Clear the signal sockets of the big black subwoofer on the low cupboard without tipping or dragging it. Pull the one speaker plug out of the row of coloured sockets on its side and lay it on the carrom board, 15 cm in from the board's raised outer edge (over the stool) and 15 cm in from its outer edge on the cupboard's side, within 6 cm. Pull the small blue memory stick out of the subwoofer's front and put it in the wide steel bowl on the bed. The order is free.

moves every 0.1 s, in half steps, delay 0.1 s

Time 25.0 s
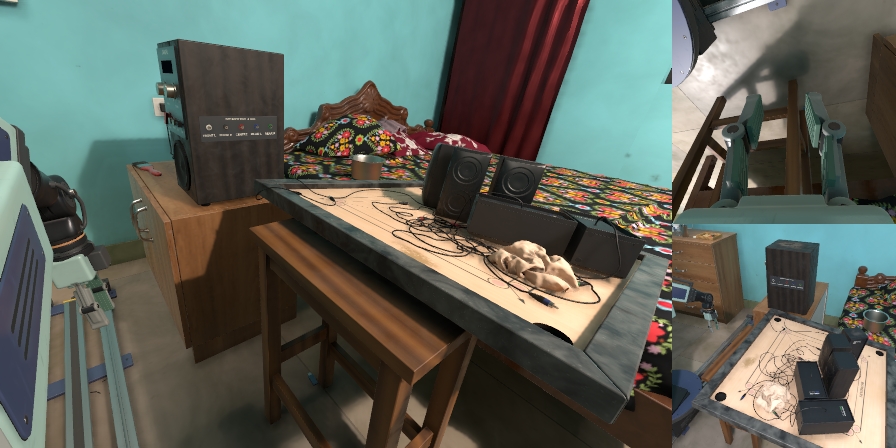C524 R396609362516599501458506591040e395538342

R491586410492494502500
R490582411
R491570420494496501500
R494558433
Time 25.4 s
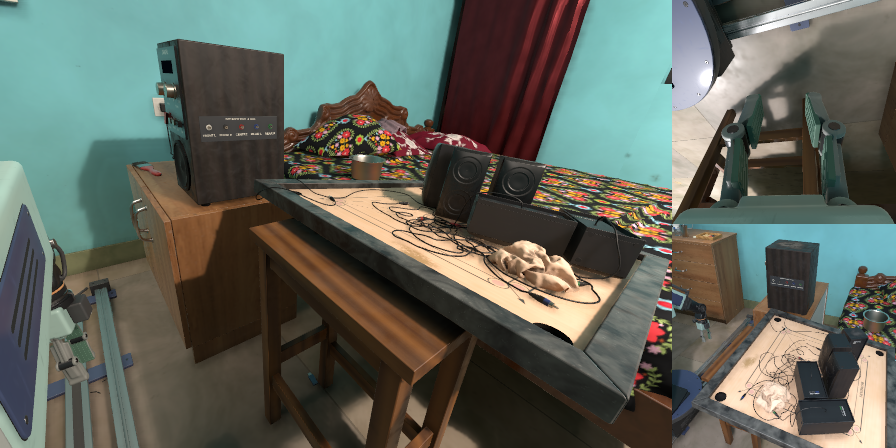C524 R394624346516599498455509589040e394550331

R496540452497498501500
R498528467497498501500
R498514482
hold
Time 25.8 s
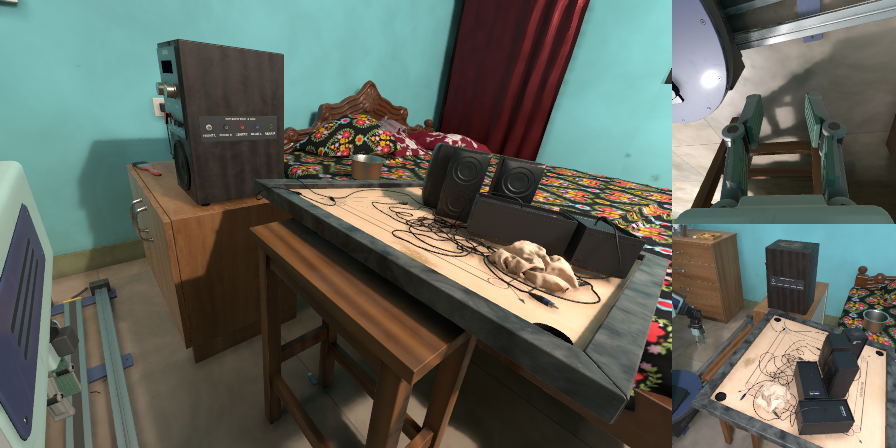C524 R394630339516599497454510588040e394555326

hold
hold
hold
B502500496
B505500490
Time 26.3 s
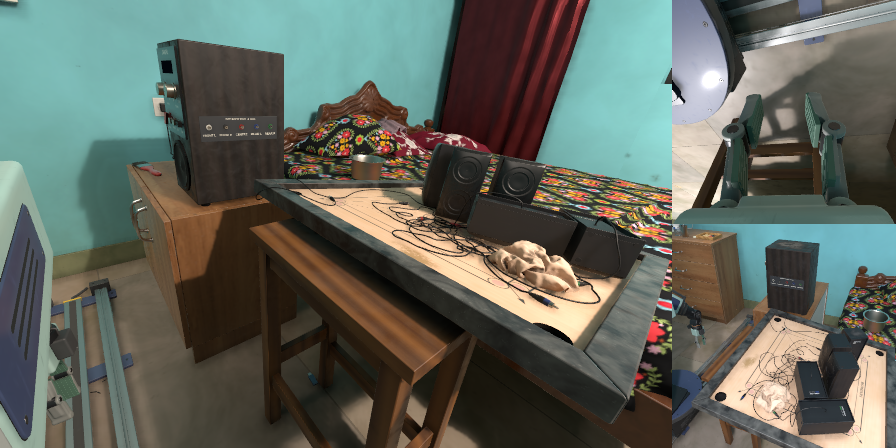C524 R394630339515599497454510588040e394555327

B509500483
B512500475
B516500468
B520501461
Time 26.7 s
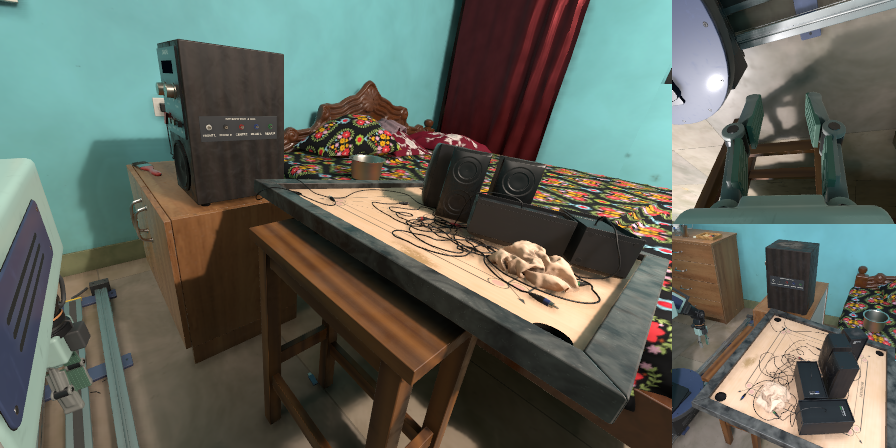C524 R396630345515599495461510591040e395555333

B524502455
B527503449
B531505444
B534506438
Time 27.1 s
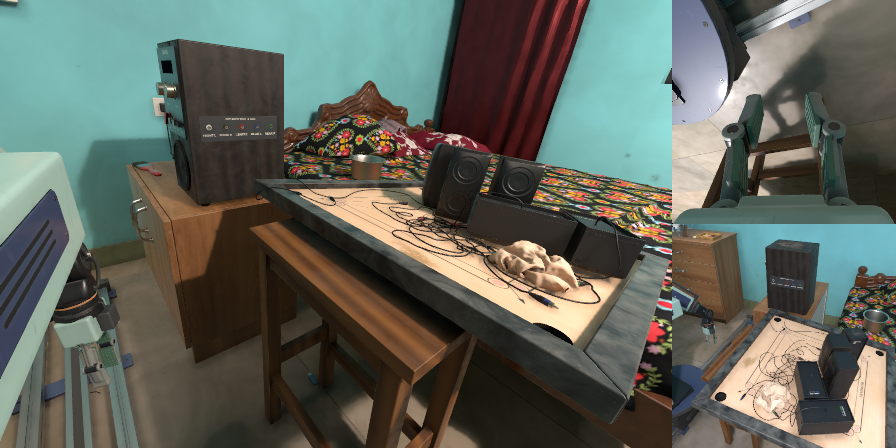C524 R401630359514599493475510596040e398555347

B538508433
B541512429
B543515426
B545518423
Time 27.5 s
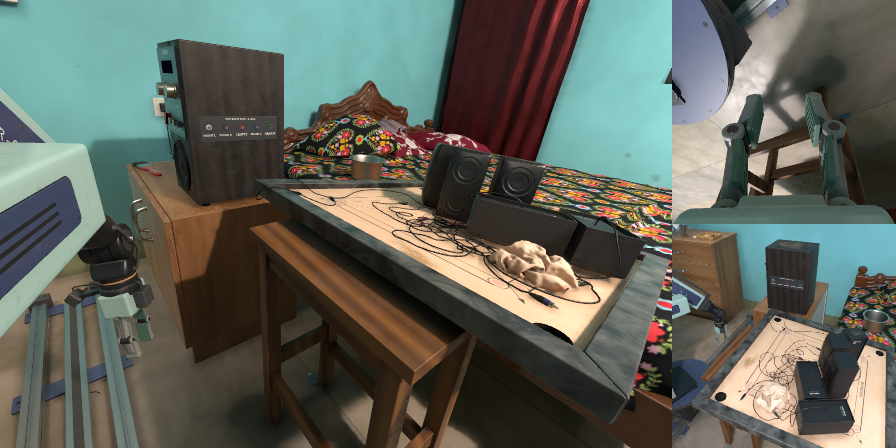C524 R407630376512599490496510599040e402555365

B546522420
B547525418
B546528416
B544532416
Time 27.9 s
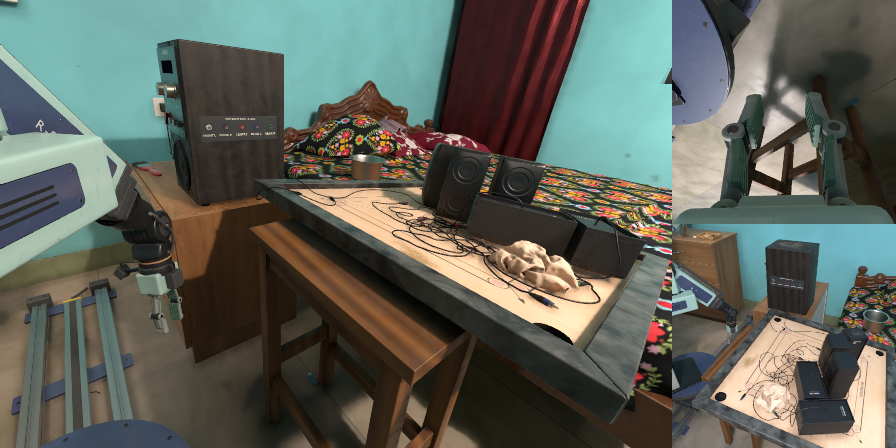C524 R414630393509599487520510597040e407555384

B542535416
B540537417
B537539418
B533540420
